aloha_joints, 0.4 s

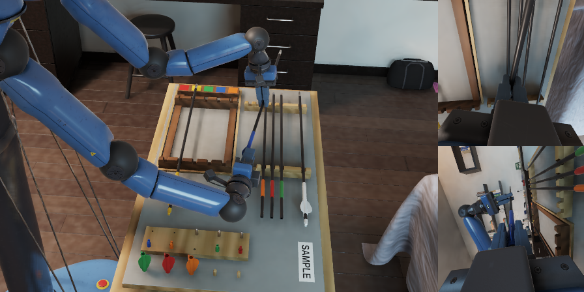R joints -5 31 36 96 -77 -23, 613 52 174, 15 99 0, 0 0 -100, 16. L joints 13 34 74 2 -99 69, 646 334 176, 15 -1 -99, 98 -15 15, 8. Torso joints 793. Base. Camera 626 -1285 1229, -6 79 -61, 100 9 1
[0.222, 0.586, 1.294, 0.042, -1.732, 1.207, 0.08, -0.094, 0.550, 0.633, 1.670, -1.345, -0.401, 0.17, 0.793, 0.000, 0.000, 0.000]

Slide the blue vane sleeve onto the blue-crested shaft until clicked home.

[0.210, 0.581, 1.298, 0.055, -1.738, 1.216, 0.00, -0.127, 0.563, 0.615, 1.686, -1.312, -0.412, 0.00, 0.793, 0.000, 0.000, 0.000]
